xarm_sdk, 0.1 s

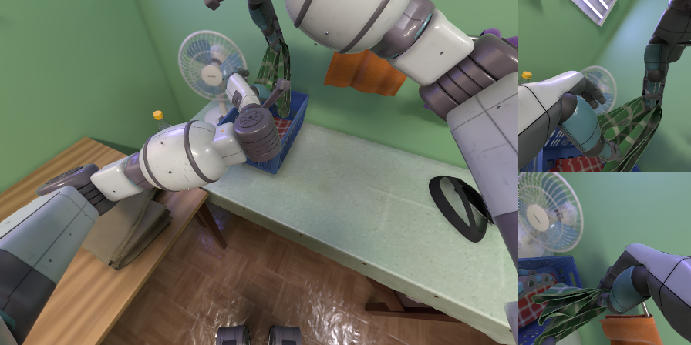R 803 -44 1176, 17 -43 -89, 98 15 11, 0, tips 21 45 153, 31 64 155, 6 64 154. L 736 -2 1090, 84 -43 -33, -50 -85 -19, 92, tips 21 -2 153, 30 -114 155, 6 -114 155. Base. Head 0 54. Camera 209 0 1381, 58 0 -81, 0 -100 0
right.set_servo_cartesian([802.7, -43.8, 1176.1, 173.0, 26.8, 95.6])
right.set_gripper_position(0)
right.move_thumb(21.5, 44.6, 153.4)
right.move_index(30.6, 64.0, 155.3)
right.move_middle(6.0, 64.0, 153.6)
left.set_servo_cartesian([736.5, -1.5, 1089.9, -150.2, -68.0, -58.6])
left.set_gripper_position(657)
left.move_thumb(21.4, -1.7, 152.9)
left.move_index(29.7, -113.9, 154.6)
left.move_middle(5.6, -114.2, 154.7)
base.move(0.0, 0.0, 0.0)
head.move(0.0, 54.3)

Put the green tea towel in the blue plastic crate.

right.set_servo_cartesian([802.7, -43.8, 1176.3, 173.0, 26.9, 95.7])
right.move_thumb(25.9, 81.7, 136.8)
right.move_index(28.7, 38.4, 142.3)
right.move_middle(6.7, 53.4, 147.9)
left.set_servo_cartesian([736.5, -1.5, 1090.0, -150.2, -68.0, -58.6])
left.move_thumb(21.5, -2.1, 153.1)
left.move_index(29.6, -114.3, 154.4)
left.move_middle(5.9, -114.5, 154.5)
base.move(-0.2, 0.0, 0.0)
